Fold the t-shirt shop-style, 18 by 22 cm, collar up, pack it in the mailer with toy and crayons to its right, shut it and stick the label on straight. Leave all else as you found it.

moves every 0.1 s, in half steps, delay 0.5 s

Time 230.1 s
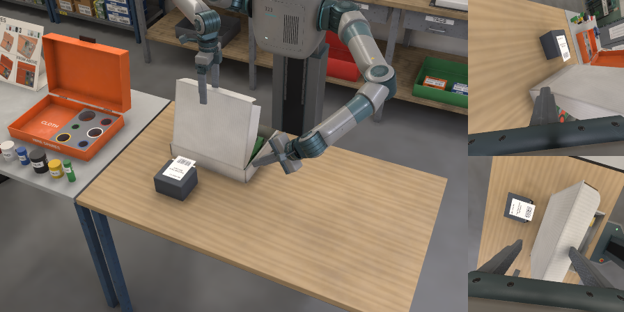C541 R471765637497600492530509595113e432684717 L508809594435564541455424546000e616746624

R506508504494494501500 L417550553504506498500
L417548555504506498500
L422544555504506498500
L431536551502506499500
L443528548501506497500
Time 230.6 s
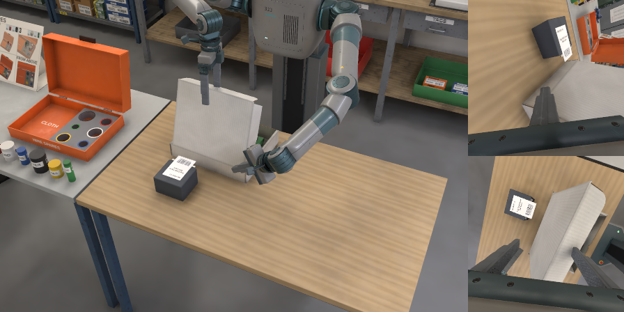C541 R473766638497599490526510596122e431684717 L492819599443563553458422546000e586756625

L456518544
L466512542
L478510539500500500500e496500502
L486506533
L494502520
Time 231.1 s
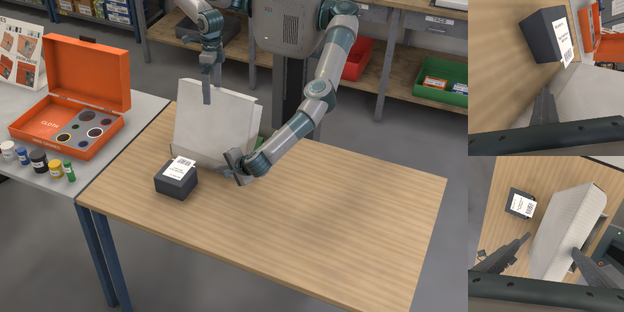C541 R474766639497599489524512596122e431684718 L476829610446561558459421546000e568764631

L499498512
hold
hold
L501498502
hold
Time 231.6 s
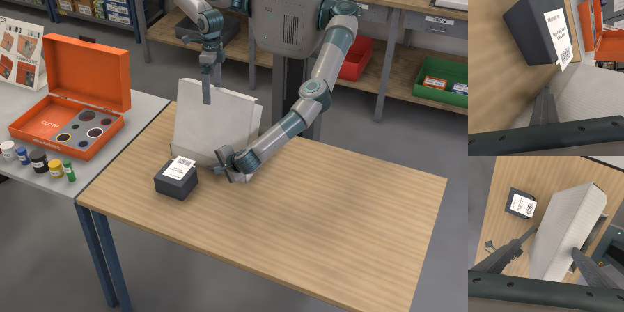C541 R474766639497599489524512596122e431684718 L468832618448562559459421546000e564765632

hold
R505508506495496502500 L502498505
R512512512495492502500
R517516519492488502500 L505498506
R519518522492486502500
R526522528489482501500 L502498505
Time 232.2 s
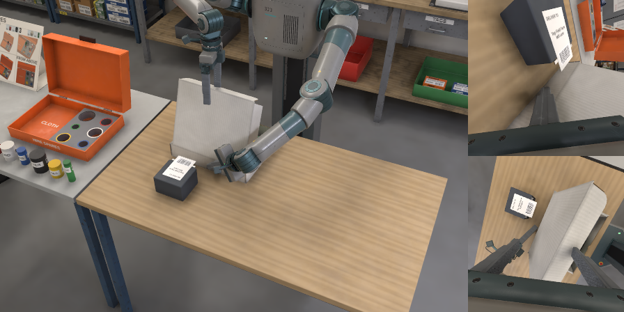C541 R474766639497599489524512596122e431684718 L468832619448562559459421546000e565764632

R532528536489478501500 L502498505
R537534542489472501500
R538538544489470501500
R538540544491470500500e486506508 L502498504
R538542544491470500500e487508506
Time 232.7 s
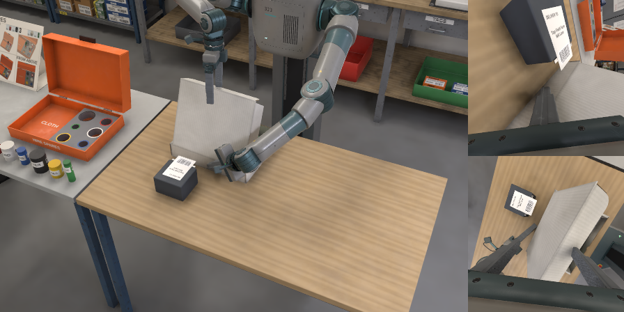C541 R476768642497599486519514597122e430684719 L468833619448562559459421546000e566764631

R537544542491470500500
R537546542491470500500
R534548541490470498500
R533548540490470498500
R531550539490470498500
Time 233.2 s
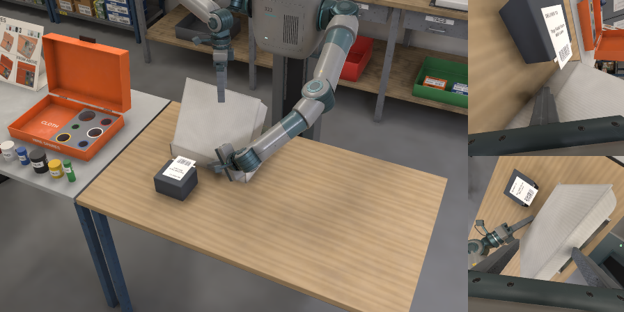C541 R483773650500598481501519598122e427684722 L468832620448562559459421546000e567764631

R531552539490470498500
R530554537490470498500
R529554535490470498500
R527552534492474497500 L502498505
R525556535495476498500e488538483
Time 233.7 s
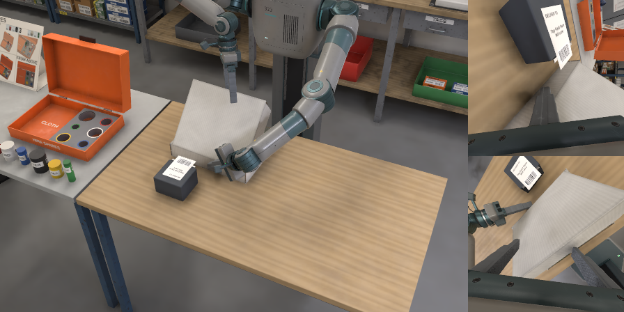C541 R490782658505597476482525595122e425686723 L468832620448562559459421546000e567764631

R520568535497484499500e493546475
R518580536503488501500e499548465
R514592535e507556453
R512600536e518552443
R511606539e528548437
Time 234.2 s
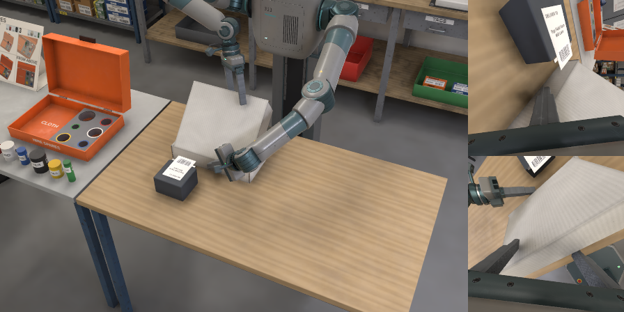C541 R495790664511595471467531589123e421691723 L468833620448562559459421546000e567764631

R504500498500500500500e500502500
R502498499503498503500
L503498501
hold
R503496503
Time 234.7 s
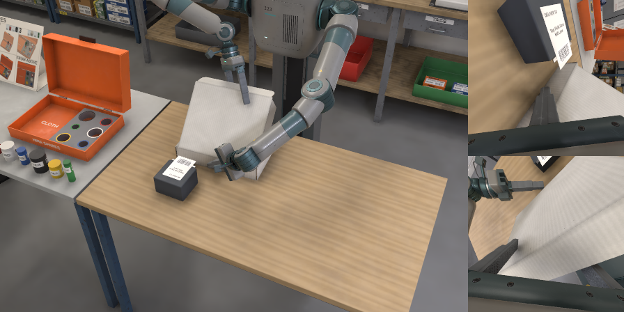C541 R498794666519589458465546581128e415699724 L468833620448562559459421546000e566764631

hold
L502498504
L503498503500500500510
L527482488504498498507
L559462466507494497500
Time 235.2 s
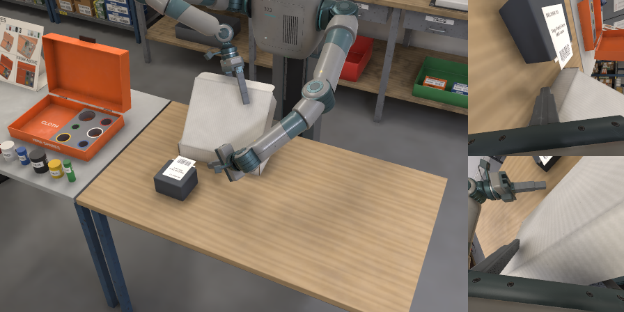C541 R499795666522585453468552579122e413702725 L468833620448562559459421546000e567764631

L587446449511492495500
L599438446513492494506
L598440451515492493500
L596440456515492493511
L595442463518490492500
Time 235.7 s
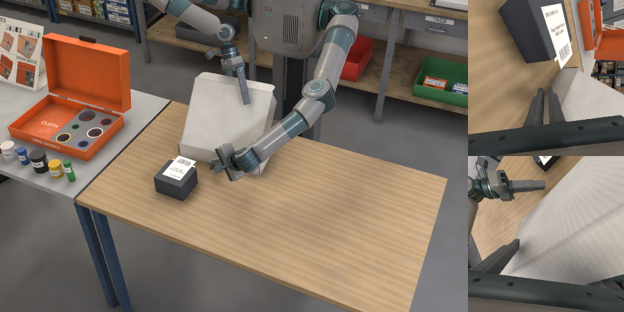C541 R499795666520587455466549580122e415700724 L469833620448562559459421546010e568763631

L598442469522486490506
L601440476525484488500
L605440485526484486506e575472490
L605442498528484485500e585472494
L601446509529484487507e589472497
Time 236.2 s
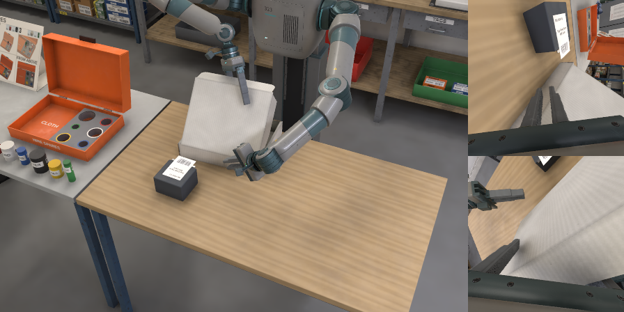C541 R499795666520587455466549580122e415700724 L487821609447559561453419537016e581758626

L587450522529484487500e589476501
L571456531529484487500
L552462542529484487500
L538466551527484488505
L531470558525484488500
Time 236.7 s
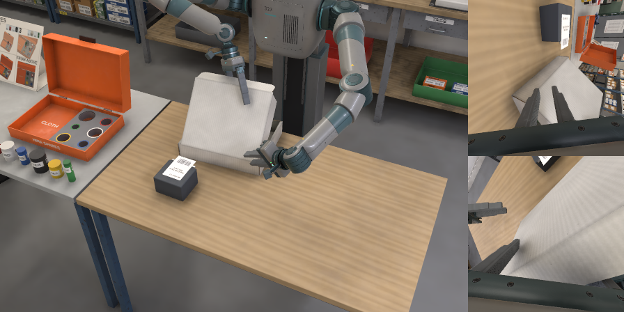C541 R499795666520587455466549581121e414700724 L505811604445553564445419520028e599752623

L527470565525484488500
L525472570525484488500
L523474575525486488505
L522476582525486488500
L519480590525486488503
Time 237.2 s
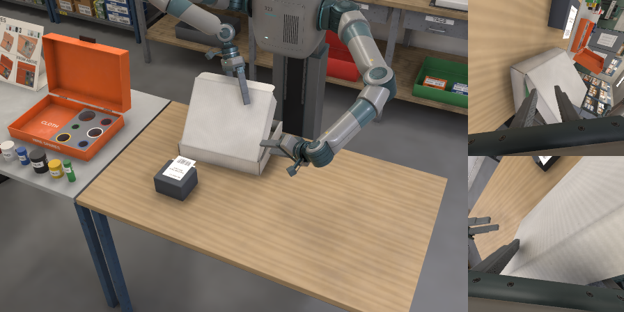C541 R499795666520587456466549581122e414700724 L521801610441545567435424495040e617747624

L514484597525484488500
L509486601525484488500e556492521
L505490579520488491500
L503494549
hold
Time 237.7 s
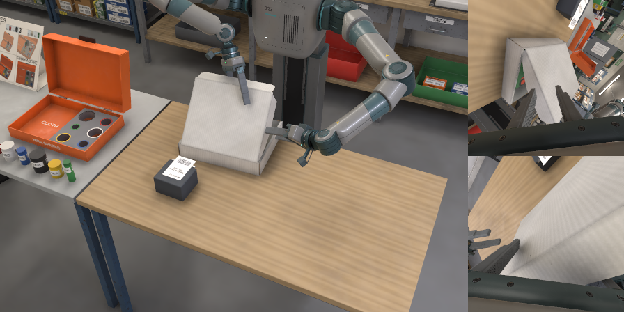C541 R499795666520587456466549581122e414700724 L526796623437538568431432474045e633744628

hold
hold
hold
hold
L499498503
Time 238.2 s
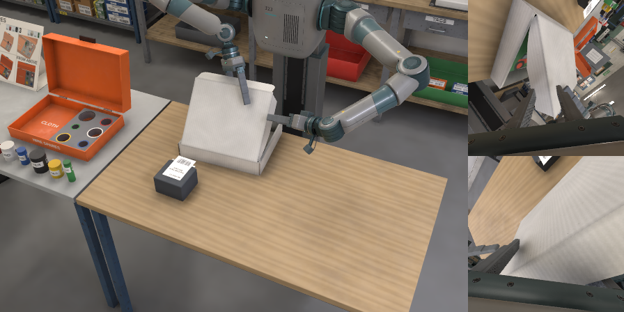C541 R499795666520587456466549581122e414700724 L528794639433533567430442459048e645743632

L496498502
hold
L497498503
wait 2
L499498503
hold
R498496501502500499500 L497498503502500499500
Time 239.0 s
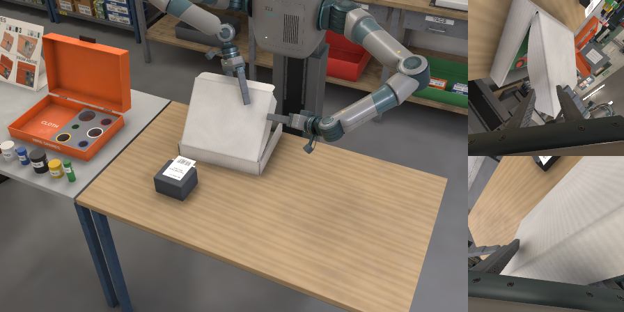C541 R499795666520587456466549581122e414700724 L528794640433532567430443458048e644743632

R497492497504500498500 L493498503505500498500
R495486494507500497500 L489498505507500497500
R494484492510500498500 L489498505509500496500
R496482491510500498500 L487496506509500496500
R496484491509500496500 L488496508509500496500
R498488495 L486496508
L486498508
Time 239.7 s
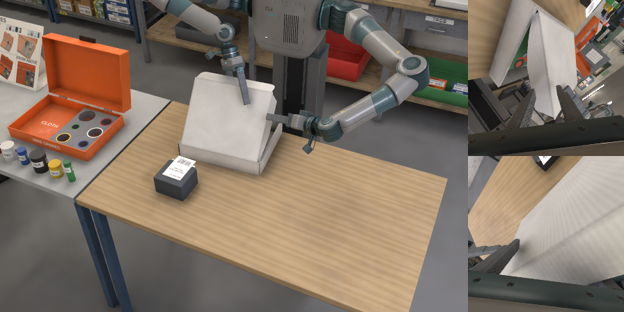C541 R499794665520588457466548581122e414699724 L527794640433532567429444457048e644743632

R498496501502500499500 L484498509
L483498512
L482498513
L480500514
L481500511
